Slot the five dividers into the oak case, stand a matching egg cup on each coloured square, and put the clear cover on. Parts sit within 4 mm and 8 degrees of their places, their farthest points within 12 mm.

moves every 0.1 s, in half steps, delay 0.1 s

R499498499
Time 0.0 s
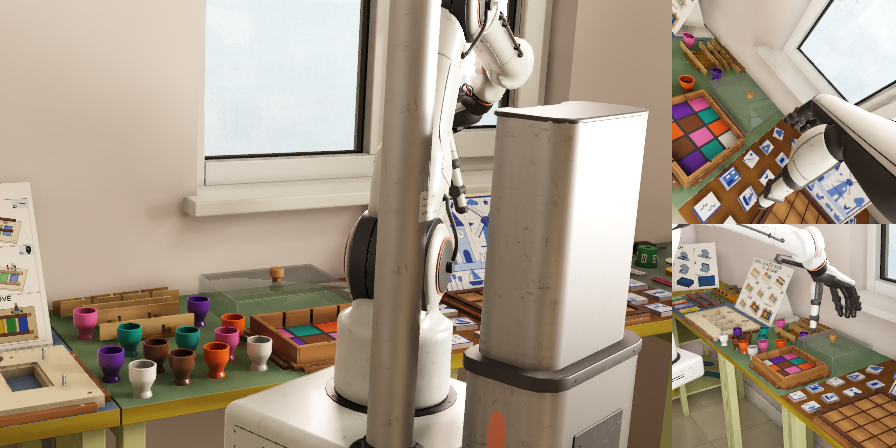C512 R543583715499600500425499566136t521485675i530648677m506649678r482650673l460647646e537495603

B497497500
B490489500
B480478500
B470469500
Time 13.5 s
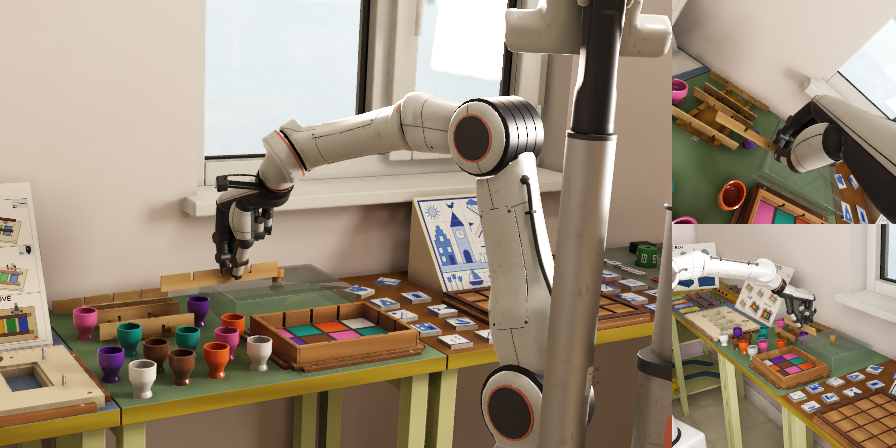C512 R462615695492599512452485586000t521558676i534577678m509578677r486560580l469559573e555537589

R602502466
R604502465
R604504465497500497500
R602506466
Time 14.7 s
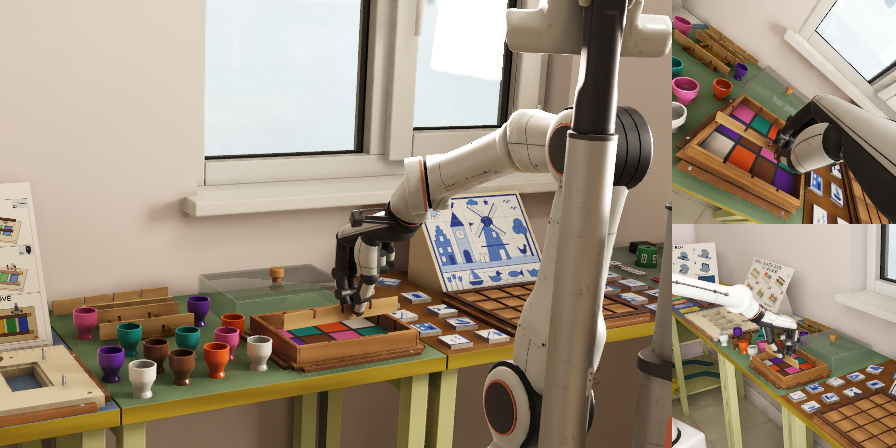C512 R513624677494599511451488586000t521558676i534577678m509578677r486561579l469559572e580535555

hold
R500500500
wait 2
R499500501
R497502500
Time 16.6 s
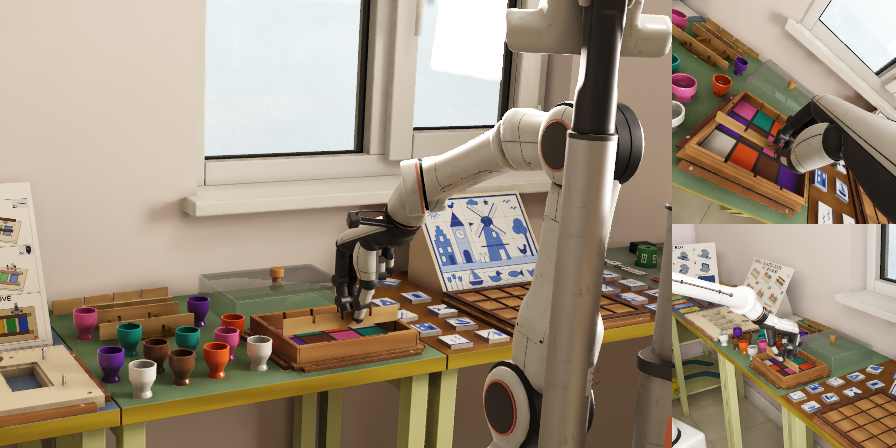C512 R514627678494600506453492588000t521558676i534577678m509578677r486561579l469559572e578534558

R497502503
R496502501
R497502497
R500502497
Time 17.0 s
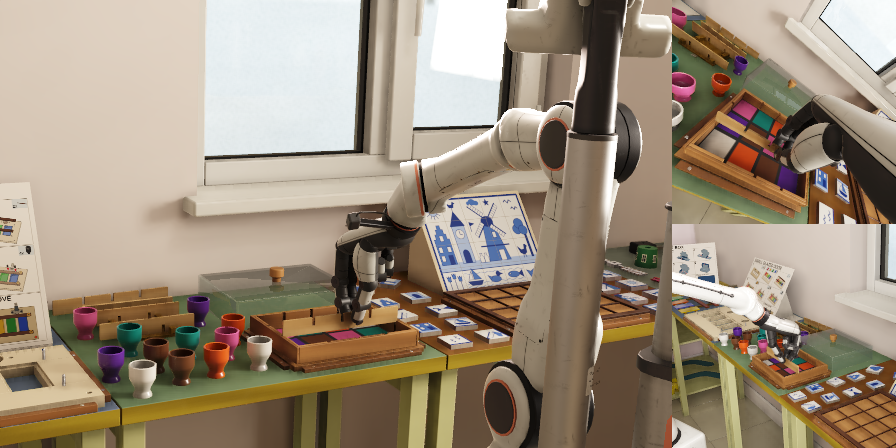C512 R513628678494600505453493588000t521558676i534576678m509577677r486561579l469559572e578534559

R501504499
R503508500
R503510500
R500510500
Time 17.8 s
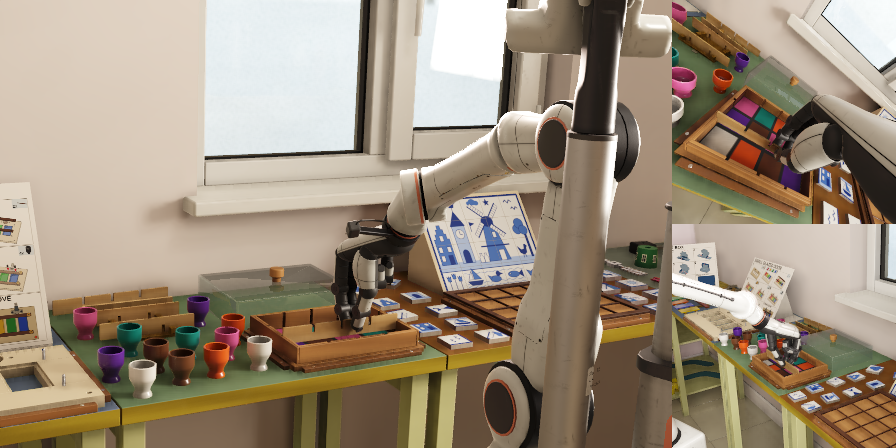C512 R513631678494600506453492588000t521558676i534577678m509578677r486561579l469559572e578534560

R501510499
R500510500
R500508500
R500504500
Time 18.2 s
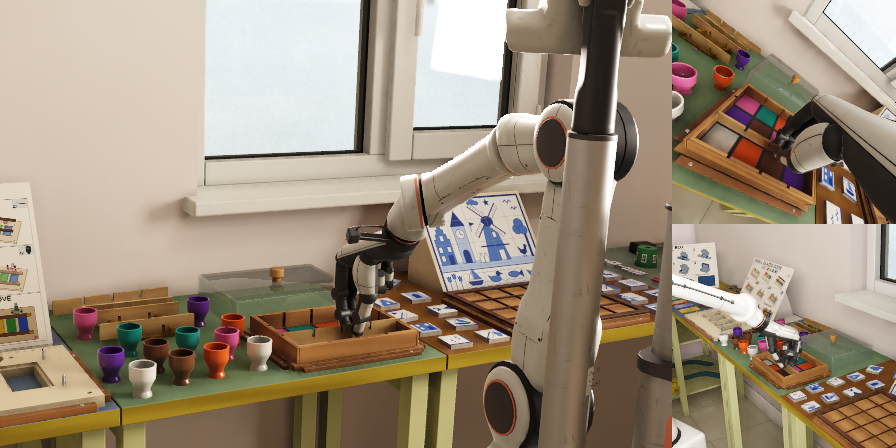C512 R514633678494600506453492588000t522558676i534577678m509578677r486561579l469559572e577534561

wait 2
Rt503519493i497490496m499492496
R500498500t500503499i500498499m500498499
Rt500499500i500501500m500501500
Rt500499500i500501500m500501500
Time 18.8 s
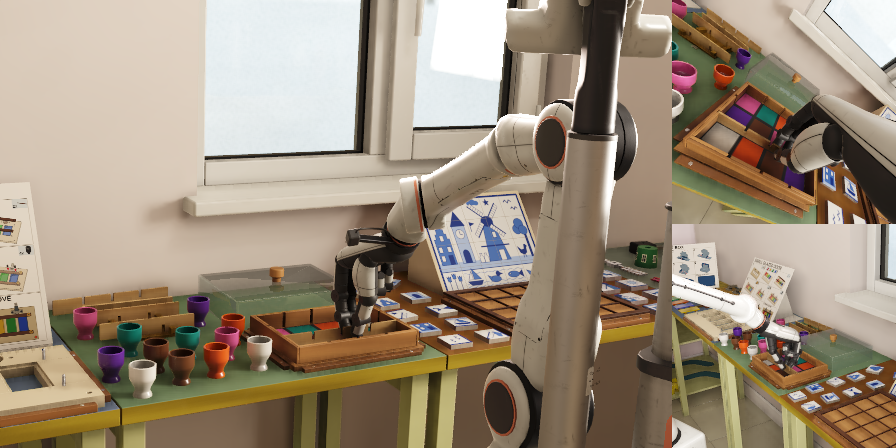C512 R513634678494600506453492588000t521558676i534577678m509578677r486561579l469559572e577534561

R501496499t500499500i500502500m500502500
R501492499t500498500i500502500m500502500
R500474500t500494500i500506500m500506500r500498503l500499502
R496458501t500494500i500504500m500505500r500498505l500499505
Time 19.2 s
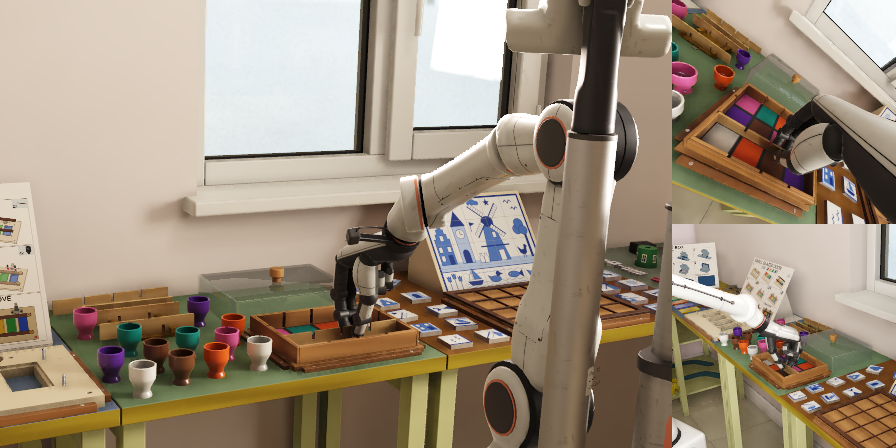C512 R514633678494600506453492588004t521555677i534580678m509581677r486561579l469559572e577534560

R481456503503500503500m500502500r500496507l501496506
R460464510506498503500r500498509l501498507
R433474518508498503500l500500505
R410480526510498505500r500501505l501500505
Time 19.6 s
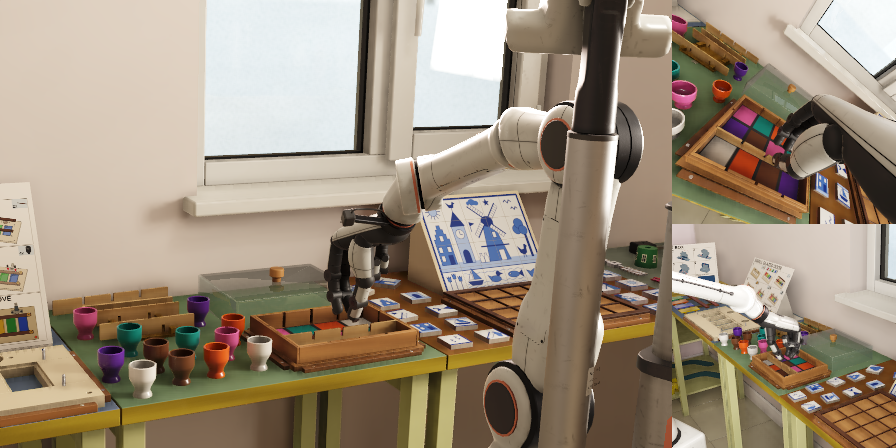C512 R509625679493599508453490588013t521549677i534584678m509584677r486557587l469555579e578534560

R400488527510498508500r500500503
R394490526512498508500m500500501
R393492525514498509500r500500501l500500501
R394494526514498509500
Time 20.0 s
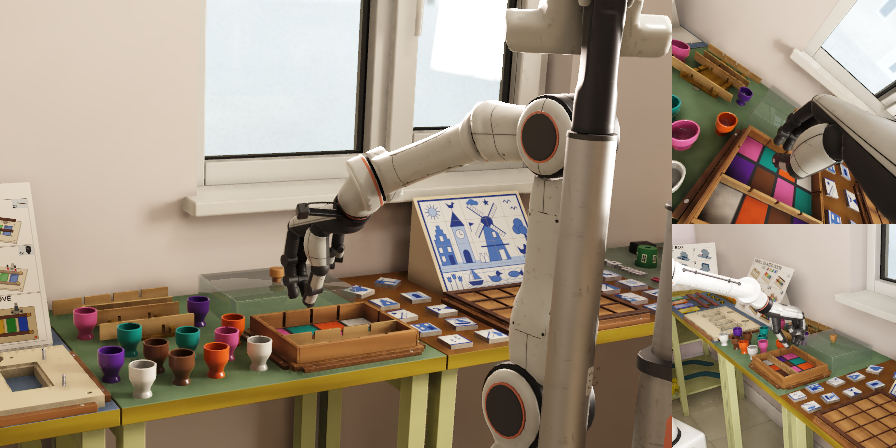C512 R488621685490598515452482586013t521549677i534584678m509584678r486557593l470555584e573533570

R395498528514498509500
R394498526514498509500
R394498526514498509500
R393498528514498509500
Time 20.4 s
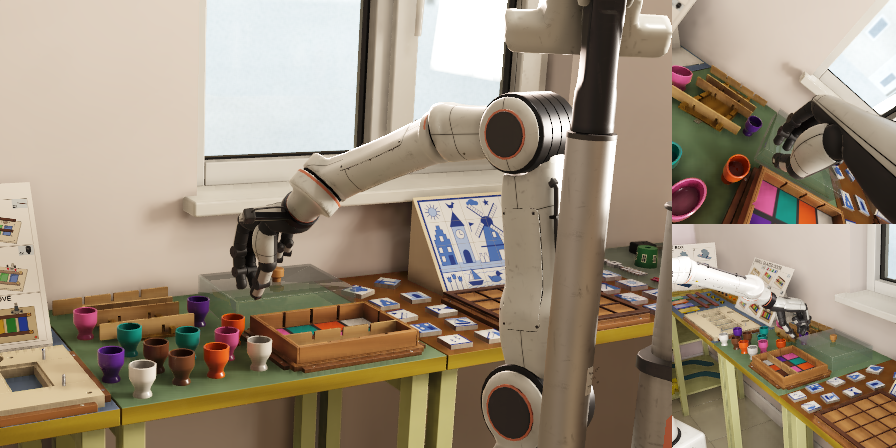C512 R465621692485596523453472584013t521549677i534584678m509584678r486557593l469555584e562535581

R394500529514498509500
R395498528514498509500
R395500528514498509500
R394500529514496509500
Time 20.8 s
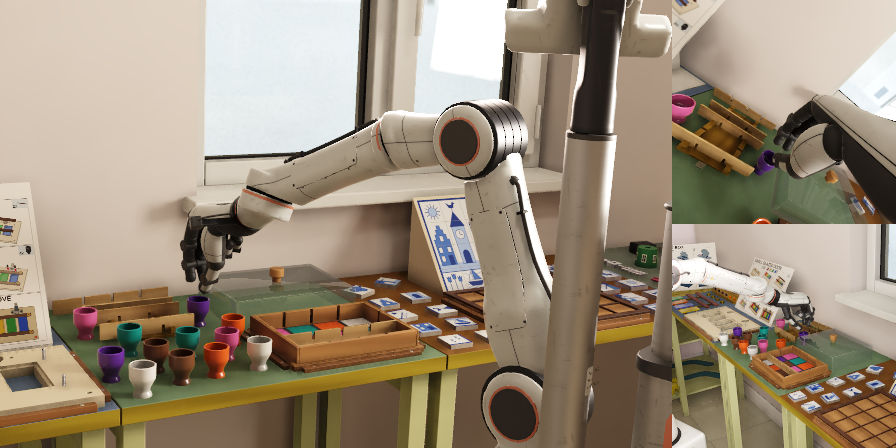C512 R441621698480593531453463580013t521549677i534584678m509584678r486557593l469555584e548539591

R395502531514498509500
R397502529514498509500
R393504528514498509500
R398508528514498509500
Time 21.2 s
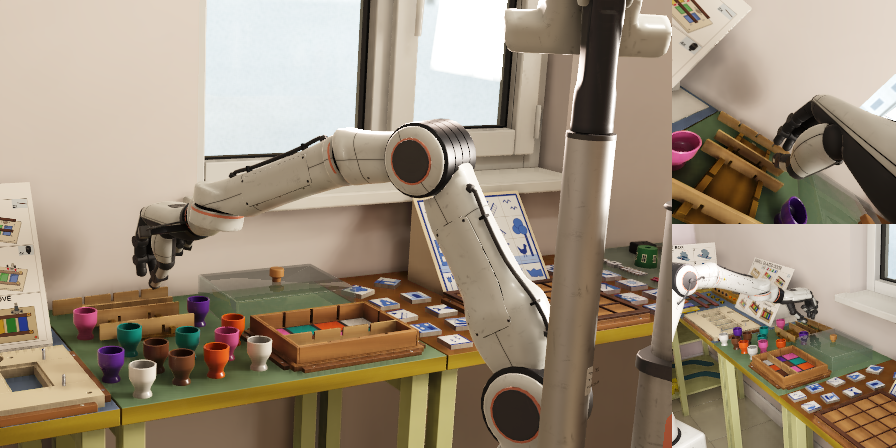C512 R418622705475589538453454576013t521549677i534584678m509584678r486557593l469555584e533548600

R405514527514498509500
R421518523511498509500
R448524515508498506500
R476526509507500505500
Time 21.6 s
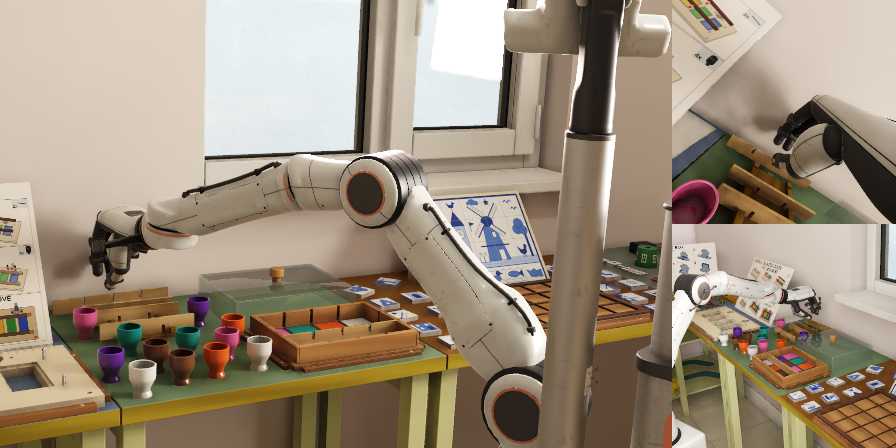C512 R397625710471585545454447571013t521549677i534584678m509584678r486557593l469555584e519561606

R494518505
R500506503
hold
hold
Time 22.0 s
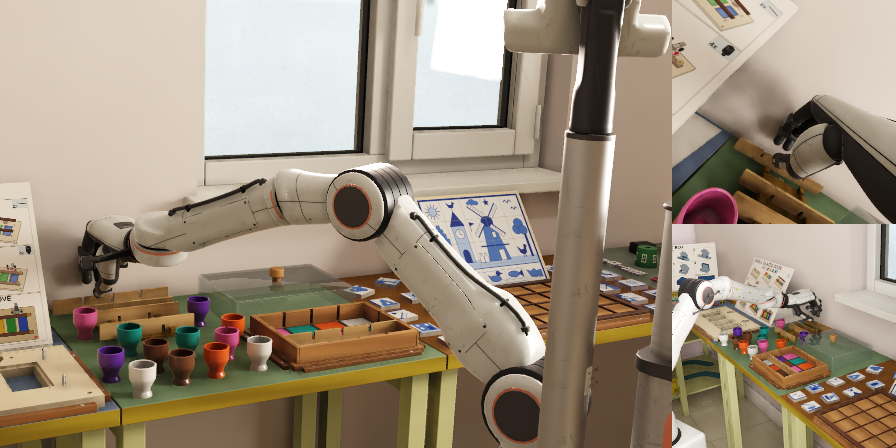C512 R394629711470583547455444570013t521549677i534584678m509584678r486557593l469555584e516565607

hold
hold
R504496502
R506496500
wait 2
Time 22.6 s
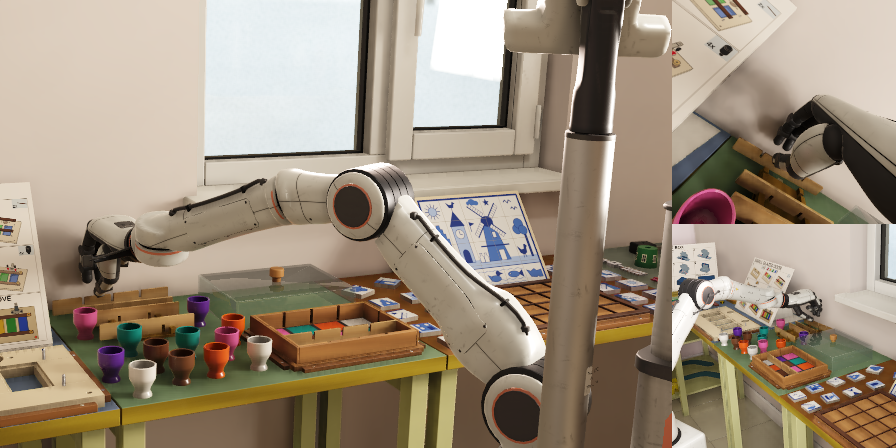C512 R394629712469583547455444570013t521549677i534584678m509584678r486557593l469555584e516565608

hold
R503508503
R504520507
R503528506
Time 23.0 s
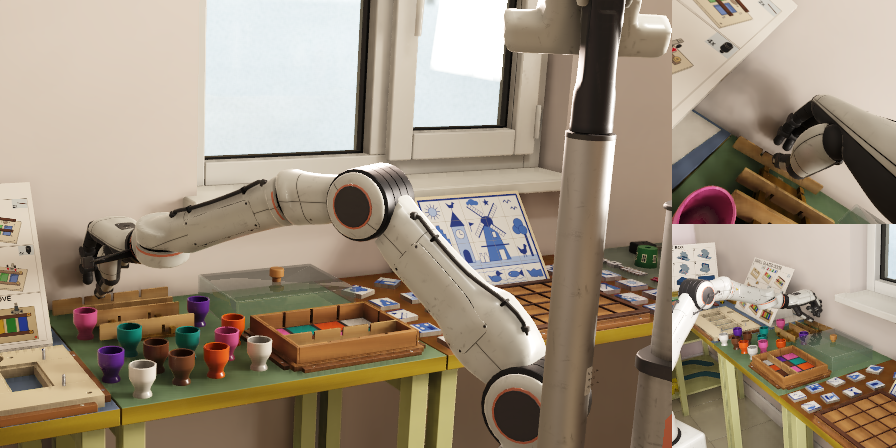C512 R394630712469583547455444570013t521549677i534584678m509584678r486557593l469555584e516565608

R501526501
R503520500
R501512499t501497501
R501510499
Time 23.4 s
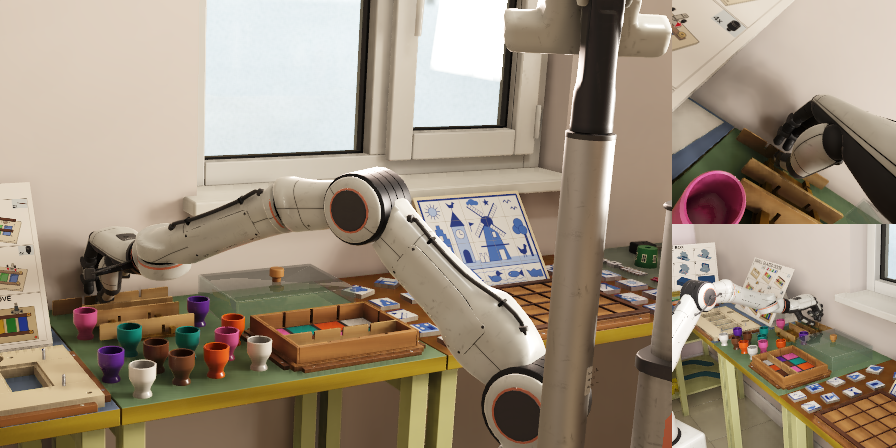C512 R394635713469583547456444570009t520553675i534584678m509584678r486557593l469555584e515566609

Rt501493502
Rt502492502
Rt502491502
Rt502496502i499497500m500496500
Rt501500501i499495500m500494499
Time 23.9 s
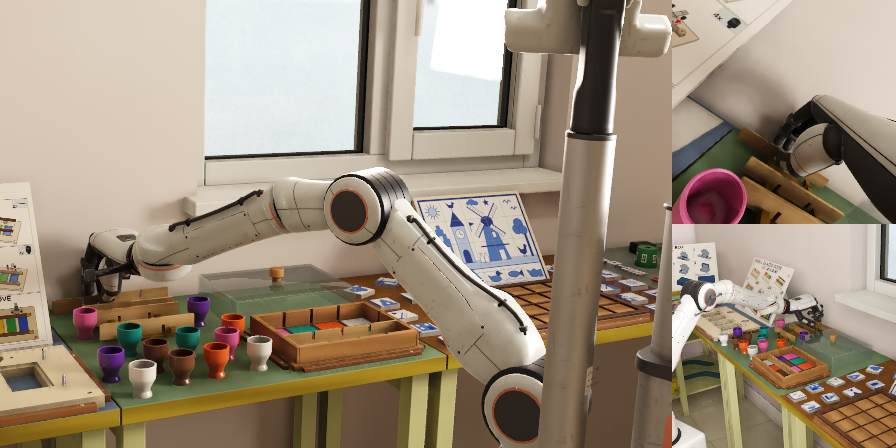C512 R394635713469583547456444570009t520554675i534584678m509584678r486557593l469555584e515567609

Rt501501501i500495500m500494499
Rt501497501i500495500m500499500
Rt502502499i499497499m499497499
Rt503515495i498492497m499491496r500500497l501501497
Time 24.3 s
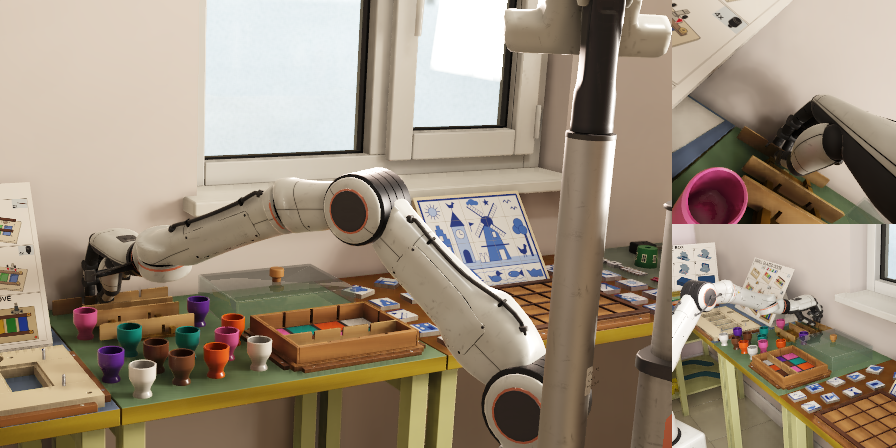C512 R394635713469583547456444570003t520555676i534580679m509580678r486557593l469555584e515567609

Rt505526490i497487494m499486493r500500496l501501496
Rt505528488i497487494m499486492r500500496
Ri497486494m499485492r500500496l501501496
Rt504521492i498489496m499488494r500500496
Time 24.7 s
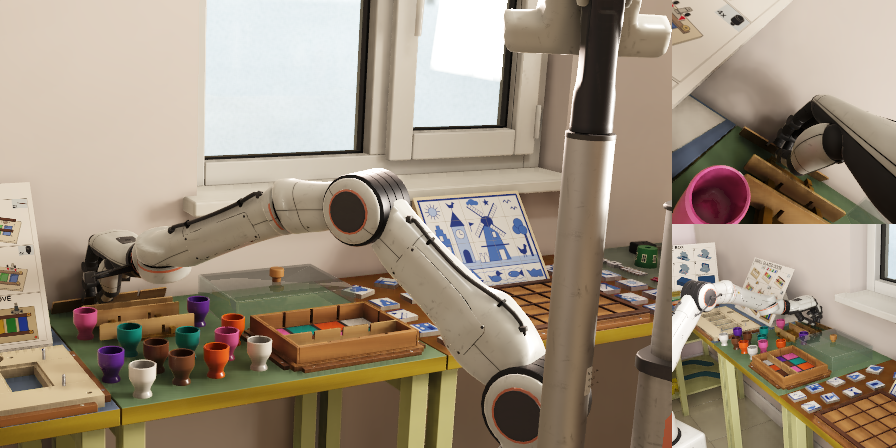C512 R394636713470583547455444570000t520559675i533577677m509578677r486557590l470556581e515567609

R503496497t503517494i499490497m499489496r500501496l501501497
R505488493m498489495r500501496l500501497
R508478488i498490496r499501496l500501497
R509462489497500500500r499501496l500501497
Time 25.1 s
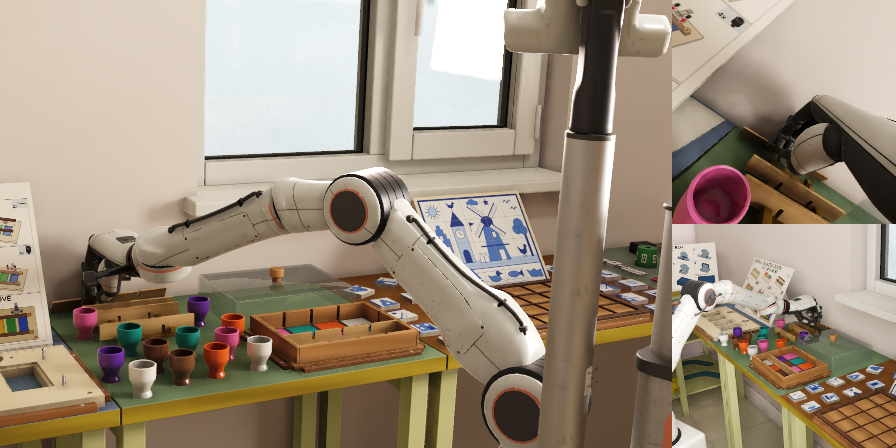C512 R394635712469583547455444570000t520558675i534577678m509578678r486558585l470558577e515566608

R516450494496500498500r499501497l500501497
R537440493493500495500t503520492r500502498l500501498
R561442487490502495500t503519493r500502498
R582448480489502494500t503520492m500489494l500500499
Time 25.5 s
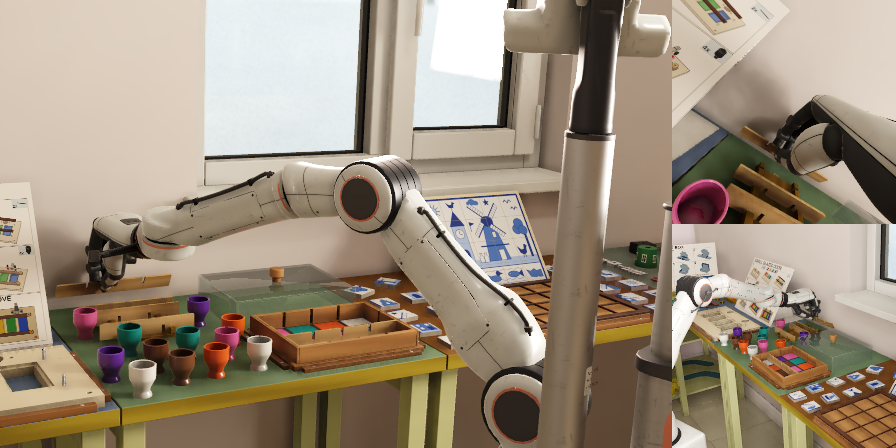C512 R398626710471584545455447571000t520558675i534577678m508578678r486559581l469559573e520560606

R596462475488500492500t504523490i497488495m500487493r499501499
R606474474486502491500t504526489i497487495m499486493
R609482474486502491500t504527488i497486494m499485492
R607488472486502491500
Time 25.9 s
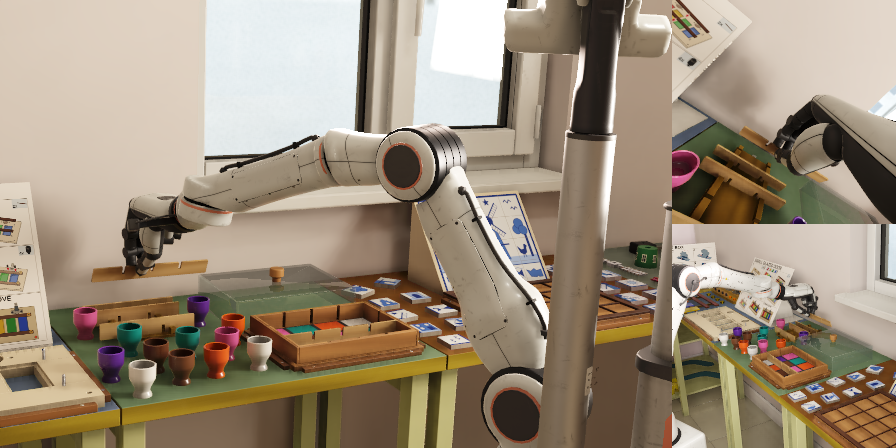C512 R418617705474589538454454576000t520559675i533577678m509578678r485561579l469559572e534547599

R607492472488502490500
R609496471486502491500
R610500472486502491500
R609502474486502491500
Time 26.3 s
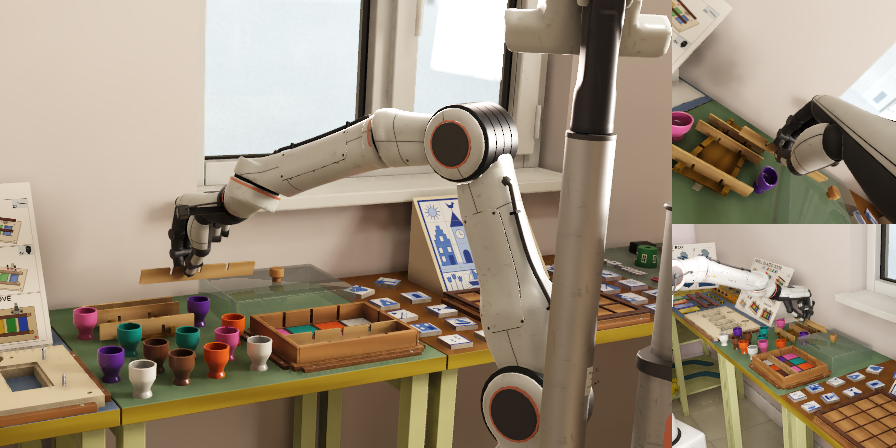C512 R440615698479593531452463580000t521559675i533577677m510578677r485561579l469559572e549539591

R605502472485502489500
R606502471485502489500
R607504472486502491500
R609508474486502491500
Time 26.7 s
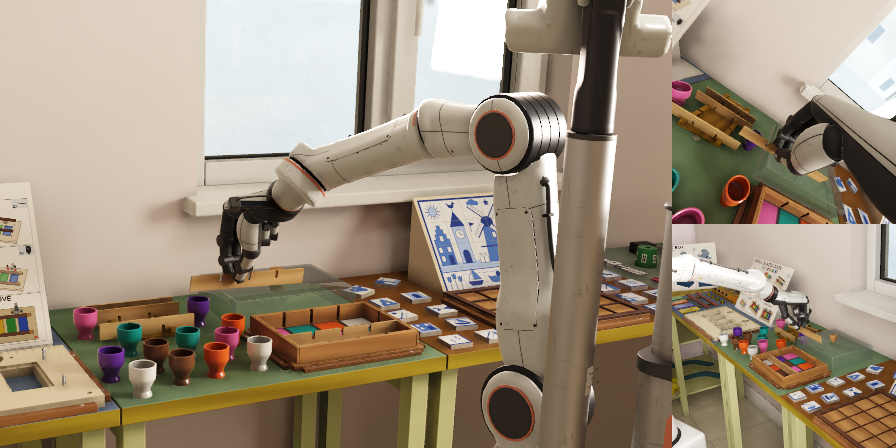C512 R463616692485596523452473583000t521559675i533577677m510578677r485561579l469559572e562535581

R603512474488502490500
R600518473488502490500
R587524477488502492500
R562530484490500492500
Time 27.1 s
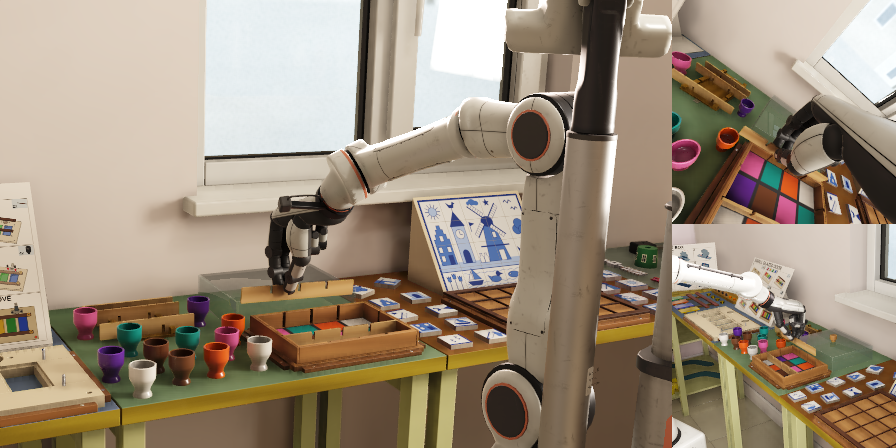C512 R486619686490598515452482586000t521559675i533577677m510578677r485561579l469559572e572533571

R534532493493500493500
R514522498
Rt502520492i498489496m498488494r500501499
R501500499t502519493i498490496
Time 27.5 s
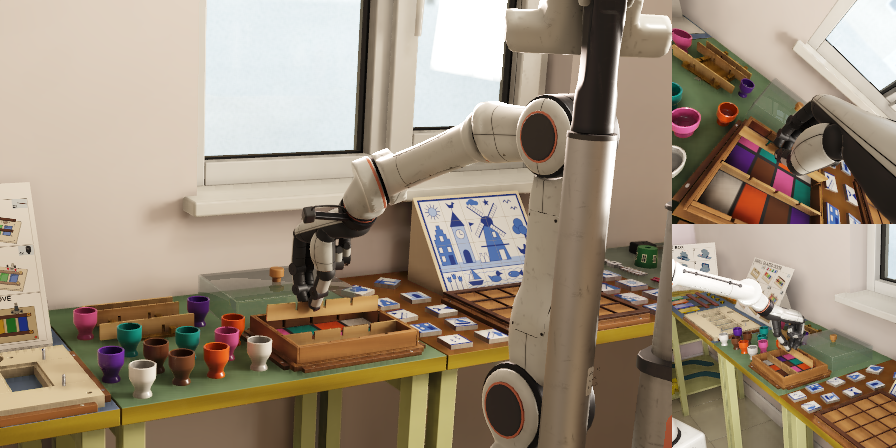C512 R495625684493599510451488586000t521559675i533577677m510578677r485561579l469559572e574533569

Rt502517494i498491497m498489495
hold
Rt502518493
hold
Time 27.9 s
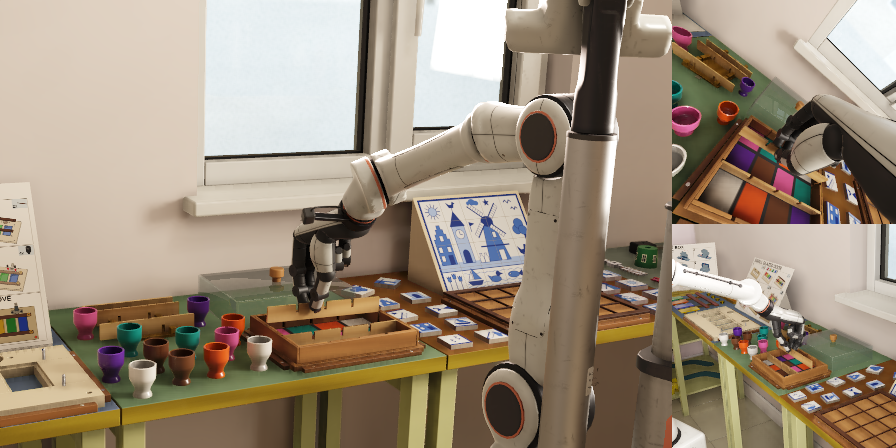C512 R495625683494599510451488586000t521558675i534577678m509578678r486561579l469559572e574533569

R500500500
hold
hold
hold
R503500497501502499500
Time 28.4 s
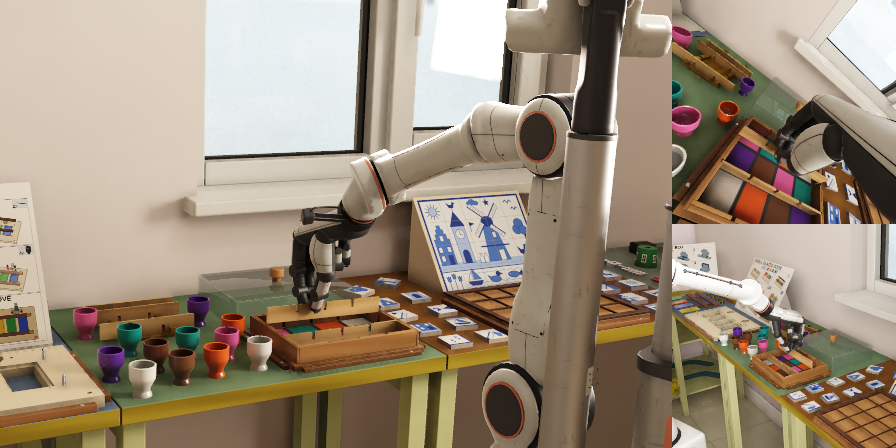C512 R495625684494599510451488586000t521558675i534577678m509578678r486561579l469559572e574533569

R506502497506502497500
R504502499509502498500
R501502499
R499502499
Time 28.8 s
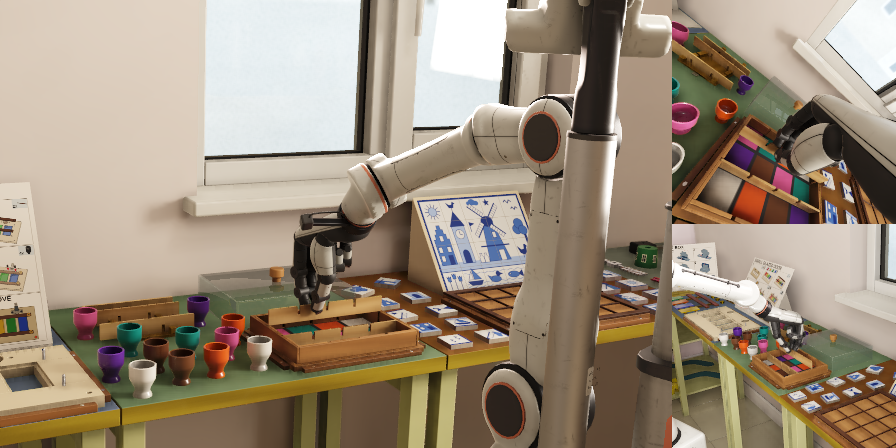C512 R495625684495599514452485587000t521558675i534577678m509578678r486561579l469559572e574533568

R500502500
R501504501
R503506500
R501508499
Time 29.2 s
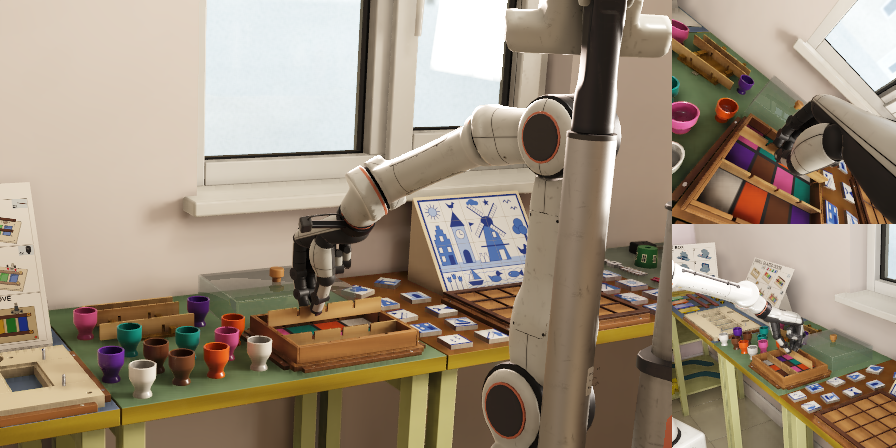C512 R495626684496599514452486587000t521558675i534577678m509578678r486561579l469559572e574533569

R501508499
R500510500
R500510500
R500510500
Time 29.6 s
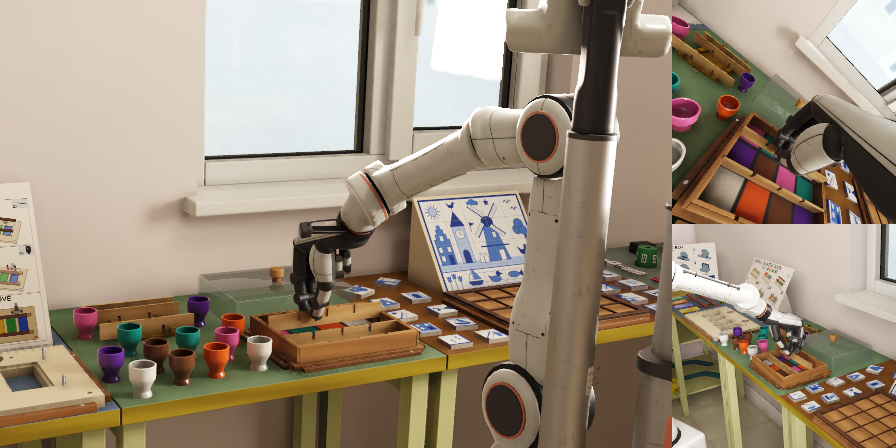C512 R495629684496599514452486587000t521558675i534577678m509578678r486561579l469559572e574533569

R501508499
R501508499
R501510499
R500512500
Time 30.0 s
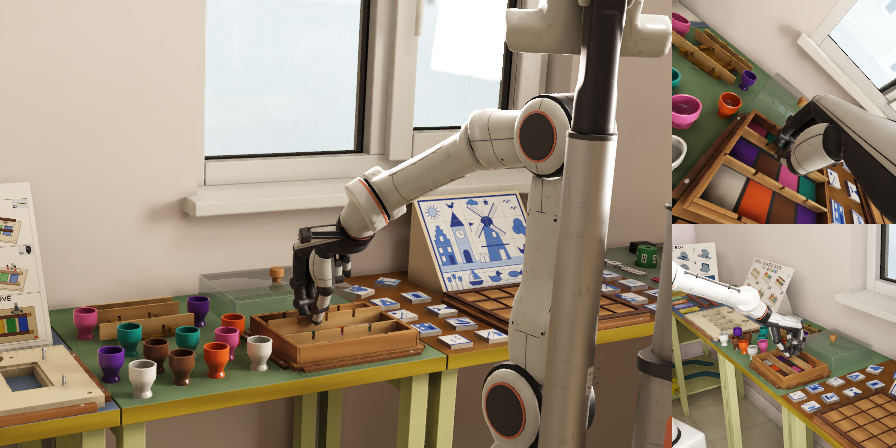C512 R495631683495599514452485587000t521558675i534577678m509578678r486561579l469559572e573533570

R500510500
R501506499
R501502499
hold
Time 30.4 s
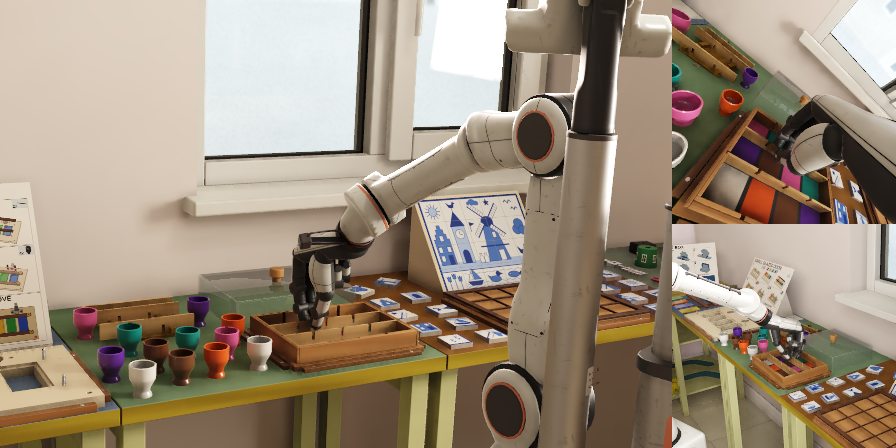C512 R495633683495599514452485587000t521558675i534577678m509578678r486561579l469559572e573533571

hold
Rt501509497i499495498m499495497
Rt501500500i500499500m500499500
R501498501t500499500i500501500m500501500
Rt500499500i500502500m500502500
R500498500t500499500i500502500m500502500
R501492499t500498500i500503500m500503500
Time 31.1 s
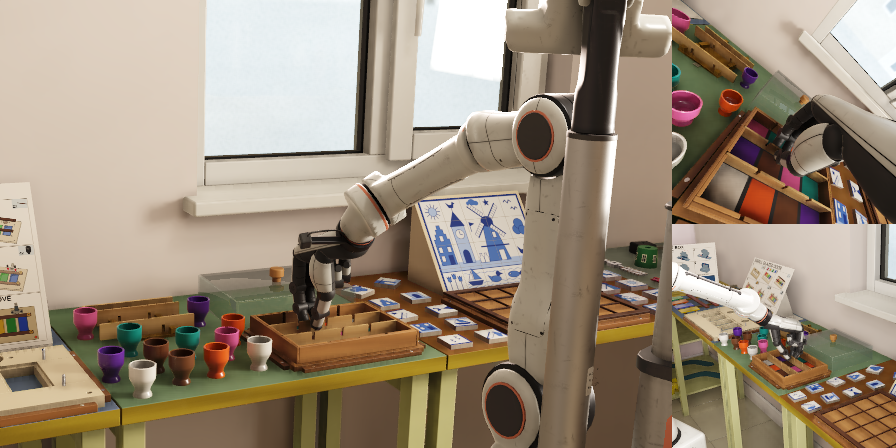C512 R495633684496599514452486587002t521556676i534579678m509580678r486561579l469559572e573533571

R501474499t500490500i500508500m500508500r500498505l501498505
R497458500t500490501i500508500m500508500
R480456505t501492501r500498510l501497508
R460464510497500500500r500498507l500499505
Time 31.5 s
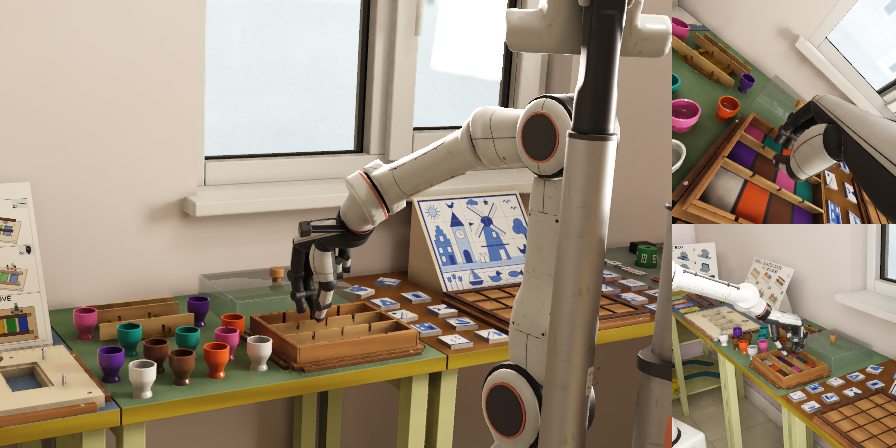C512 R495627684495599514452485587020t520547676i534587678m509588678r486559584l469557576e574533569

R431476517r500500505l500500504
R410482520497498500500r500500503l501500502
R394488523497498500500r500500503l501500502
R391492523497500500500l501500502
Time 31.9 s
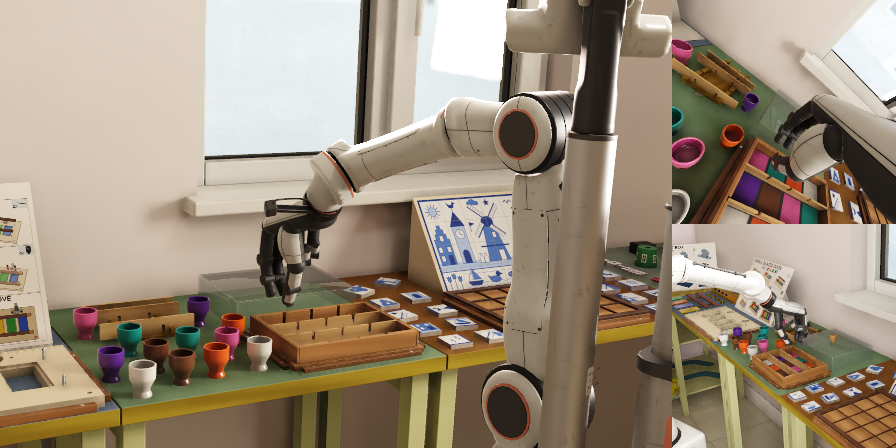C512 R478622687496599512452488587022t521545676i534588678m509589678r486558591l469556582e568534577

R391496523r500499502l501500502
R394496523499500501500
R391496523l500499501
R394498523499498501500
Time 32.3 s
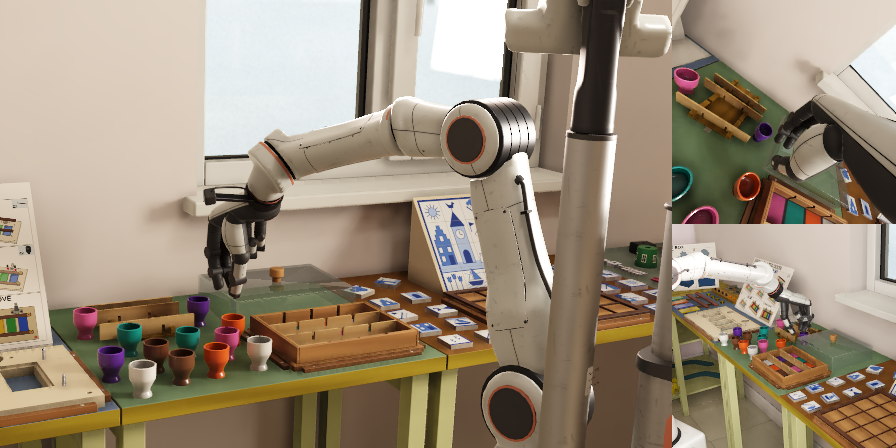C512 R455621692497600509452491587023t521545676i534588678m509589678r486557594l470556584e553538590

R391500523497498503500
R393500525
R394502523500500503500l501500500
R394504523500500503500
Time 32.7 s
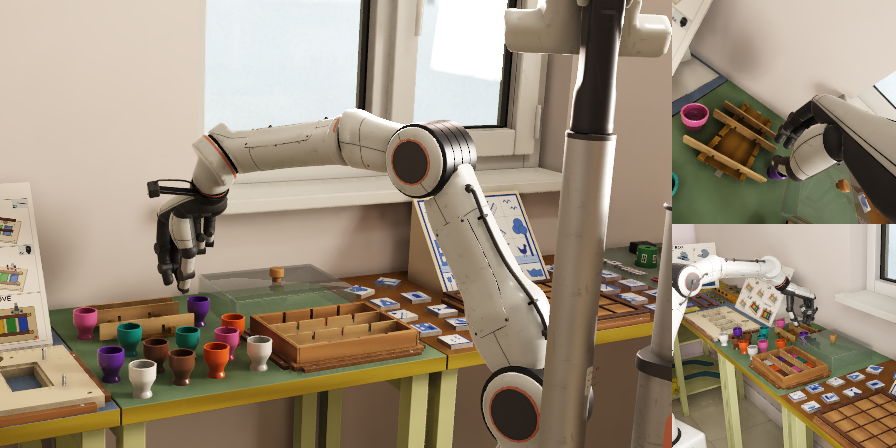C512 R431621698498600506451493587023t521545676i534588678m509589678r486557594l469555585e535548601

R407510523498500504500
R421514520
R448522515500500503500
R474526507
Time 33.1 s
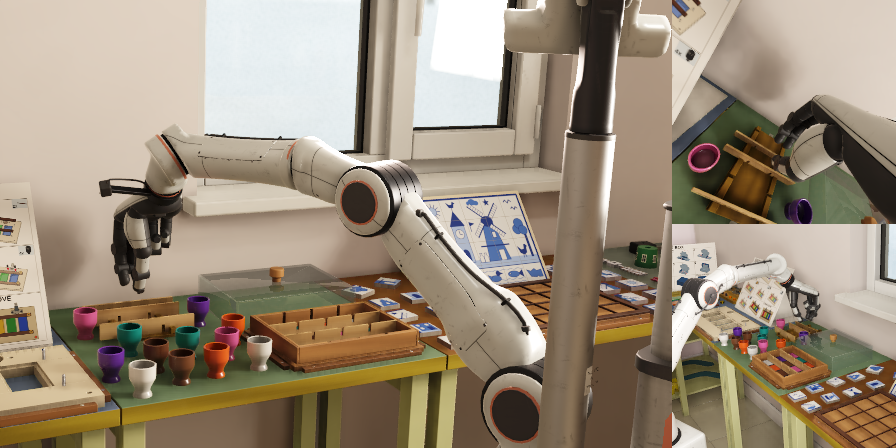C512 R411624702497600504451495587023t521545676i534588678m509589678r486557594l470555585e519564611

R491516502
hold
hold
R503498500
